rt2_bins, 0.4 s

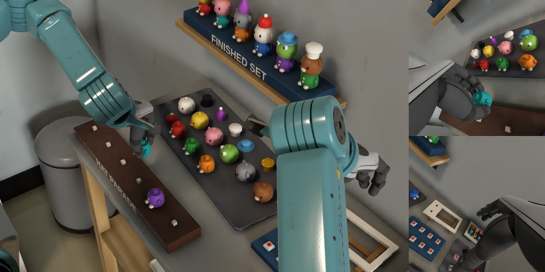R 570 -274 250, 0 0 -100, 100 0 0, 96, tips 15 -12 123, 21 106 124, 4 106 125. L 486 155 79, 1 -1 -100, -73 -68 0, 26, tips 15 -26 124, 24 -67 126, 7 -67 125. Base. Camera 120 -591 832, 43 61 -66, 82 -57 0

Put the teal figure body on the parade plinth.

0 128 128 128 128 128 128 0 128 128 128 128 128 128 128 128 128 106 188 130 129 127 126 224 128 128 128 128 128 128 128 128 128 128 128 128
